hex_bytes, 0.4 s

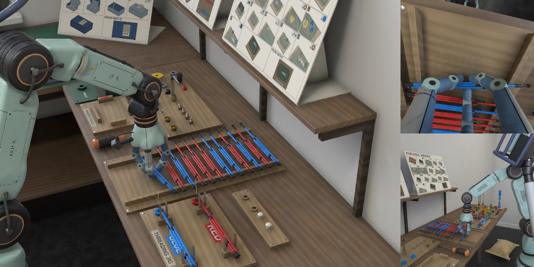R -167 930 1308, 1 100 0, -4 0 100, 18, tips 0 -17 146, 12 5 146, -18 10 147. Base. Camera 952, -2 53 85, 100 4 0

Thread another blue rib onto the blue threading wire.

7FD7F96FD800800800FF28008037FF7F17FA7FA8137FA7FA800800800
